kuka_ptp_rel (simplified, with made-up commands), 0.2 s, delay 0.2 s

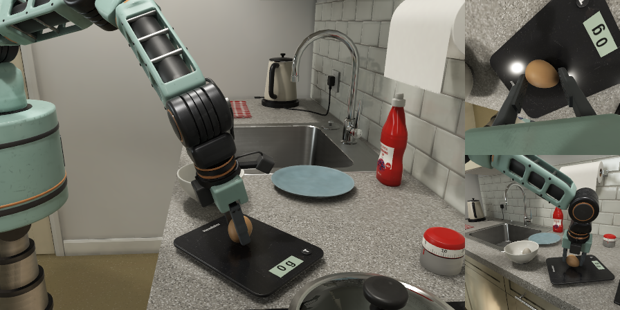R joints 72 73 -32 59 -121 -62 92, 156 -719 41, 34 -3 -94, -44 -89 -13, 50. Torso joints 291. Camera -301 -1117 387, 70 63 -32, 67 -74 0

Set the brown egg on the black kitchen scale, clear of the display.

PTP_REL {A1 0.07, A2 0.38, A3 0.06, A4 -0.26, A5 0.12, A6 0.14, A7 -0.04}
GRIP(47.7)
